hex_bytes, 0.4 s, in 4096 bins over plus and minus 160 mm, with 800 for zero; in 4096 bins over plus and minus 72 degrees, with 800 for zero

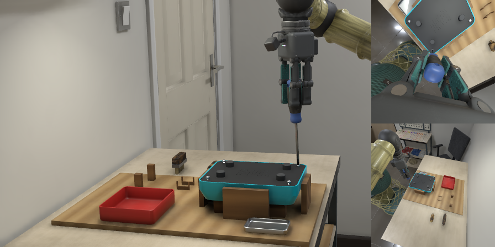R 243 232 1370, 0 100 -1, -29 1 96, 31. Base. Camera 1339, -1 20 98, 100 4 0

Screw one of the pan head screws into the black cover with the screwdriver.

7EA8158027FA7FFD1AFFF800800800
